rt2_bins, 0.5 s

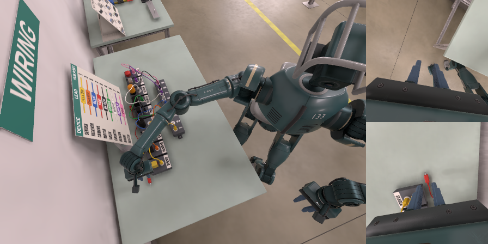R 591 -467 899, 6 6 -100, 74 -67 0, 24. L 389 161 954, 16 -8 -98, -50 -87 -1, 30. Base. Camera 630 -198 1740, -39 -26 -88, -48 88 -5

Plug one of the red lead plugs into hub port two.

0 126 127 111 128 128 130 199 128 128 128 128 128 128 186 128 128 128
